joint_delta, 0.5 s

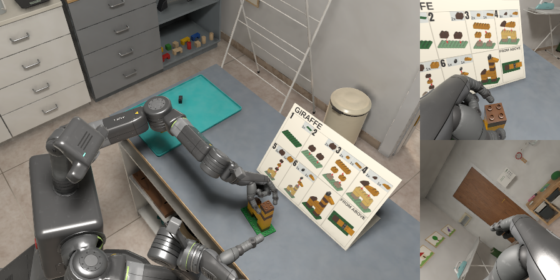R joints 77 19 13 133 -20 -101 77, 450 -447 424, 99 -11 6, -12 -99 10, 96, tips 15 -12 123, 21 106 124, 4 106 125, -13 107 122, -28 104 102. L joints 108 4 -86 80 55 -63 110, 616 -171 136, 13 -61 -78, -98 -21 0, 28, tips 17 -17 124, 20 -77 126, 7 -43 68, -10 -41 60, -22 -41 54. Torso joints 161. Base. Camera 220 -716 1174, 24 62 -75, 94 -35 0

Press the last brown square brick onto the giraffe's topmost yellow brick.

R499500500500500501500500t500500500 L519498520489524484478501t499500500i496501500m499500506r500500503l500501504 B500500500
